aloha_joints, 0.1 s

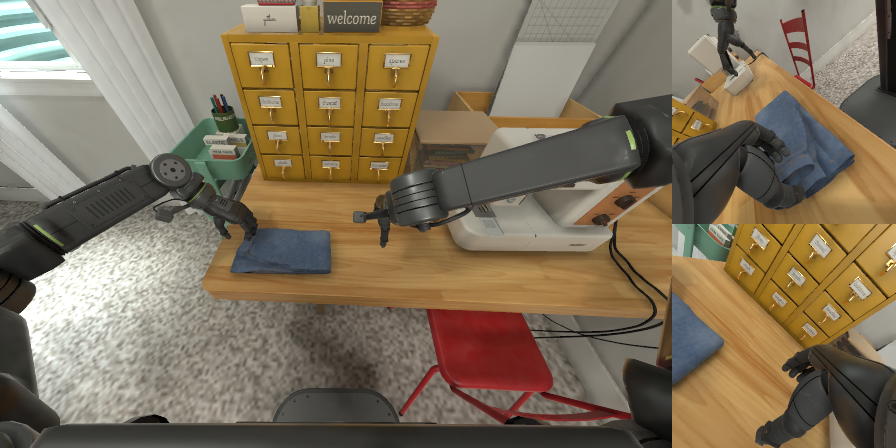R joints 122 35 -125 130 -120 64 -77, 461 -99 880, 0 0 -100, 100 0 0, 72, tips 12 -3 104, 18 82 105, 3 81 105, -11 82 103, -24 82 89. L joints 70 60 -74 92 112 -74 -63, 487 252 815, -4 5 -100, 0 100 5, 39, tips 13 -13 105, 18 -64 105, 3 -65 105, -11 -65 103, -23 -66 91. Torso joints 599. Base. Camera 132 1 1267, 66 0 -75, 0 -100 0
[1.222, 1.051, -1.287, 1.606, 1.947, -1.294, -1.104, 0.48, 0.013, -0.013, 0.105, 0.018, -0.064, 0.105, 0.003, -0.065, 0.105, -0.011, -0.065, 0.103, -0.023, -0.066, 0.091, 2.134, 0.619, -2.187, 2.263, -2.088, 1.125, -1.350, 0.89, 0.012, -0.003, 0.104, 0.018, 0.082, 0.105, 0.003, 0.081, 0.105, -0.011, 0.082, 0.103, -0.024, 0.082, 0.089, 0.599, 0.000, 0.000, 0.000]

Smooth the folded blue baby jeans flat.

[1.231, 1.088, -1.338, 1.633, 1.959, -1.281, -1.122, 0.42, 0.013, -0.014, 0.105, 0.018, -0.063, 0.105, 0.003, -0.063, 0.105, -0.011, -0.064, 0.103, -0.023, -0.066, 0.091, 2.134, 0.619, -2.186, 2.262, -2.087, 1.125, -1.351, 0.88, 0.012, -0.003, 0.104, 0.018, 0.081, 0.105, 0.003, 0.081, 0.105, -0.011, 0.082, 0.103, -0.024, 0.082, 0.089, 0.599, 0.000, 0.000, 0.000]
